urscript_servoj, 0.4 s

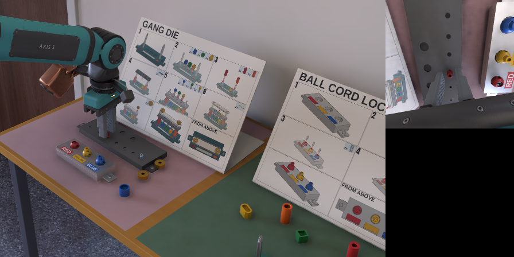R joints 13 -1 114 0 67 -98, 608 -127 38, 0 0 -100, -99 10 0, 21. Camera -413 -825 837, 77 35 -54, 43 -90 3
servoj([0.2305, -0.0159, 1.9861, 0.0048, 1.1668, -1.7022])
rq_move(205)

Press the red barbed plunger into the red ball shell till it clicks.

servoj([0.2307, -0.0145, 1.9917, 0.0051, 1.1597, -1.7026])
